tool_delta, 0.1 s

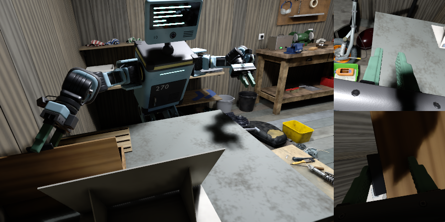R -353 293 436, -31 60 -74, -17 73 67, 57. L 364 294 881, 10 47 -87, -99 -1 -12, 22. Base. Camera 558, -3 42 91, 100 7 0

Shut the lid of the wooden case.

R503503494500499500494 L500500500 B500500500
